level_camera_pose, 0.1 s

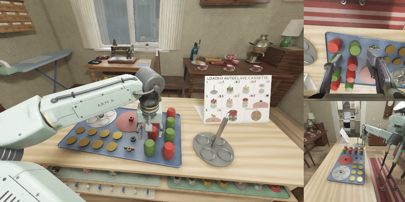R -7 396 336, 0 100 8, -100 0 4, 68. Base. Camera 560, 0 57 82, 100 0 0
R498599334500600508400500504068 B500500500

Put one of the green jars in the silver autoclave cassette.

R498603334500600508400500504068
